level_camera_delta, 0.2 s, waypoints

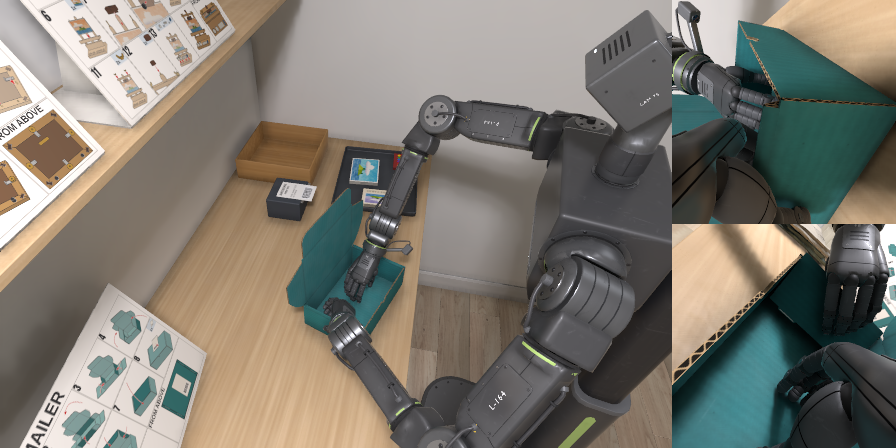R 86 948 740, -2 100 0, -58 -1 -82, 50, tips 12 9 104, 17 71 106, 3 71 106, -10 71 102, -23 73 92. L -4 918 622, -53 79 31, -46 3 -89, 23, tips 12 -21 105, 17 -58 105, 3 -56 105, -10 -51 102, -23 -53 92. Base. Camera 1763, 1 69 73, 100 -1 0

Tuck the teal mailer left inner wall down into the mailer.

R503513502500500499499t505500500i500496500m501501500r500500500l500500500 L497504501498502504497t501497500i500502500m500500500r500500500l500499500 B500500500
